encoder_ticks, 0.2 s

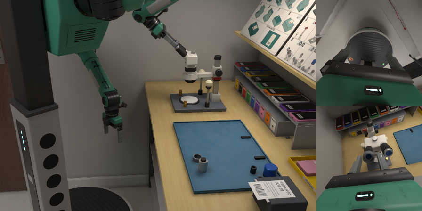R joints 101 10 -119 110 61 -99 146, 565 -78 1117, 57 -48 -67, -67 -74 -4, 47. L joints 39 18 -115 88 33 -60 99, 269 47 652, 0 0 -100, 0 -100 0, 110. Torso joints 810. Base. Camera -518 -1132 1494, 62 66 -43, 73 -68 2
3199,2162,693,3301,2737,924,3712,47,2487,2250,740,3049,2418,1369,3176,110,810,0,0,2048

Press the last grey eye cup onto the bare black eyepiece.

3214,2162,720,3324,2764,899,3722,56,2487,2250,740,3049,2418,1368,3176,110,810,0,0,2048
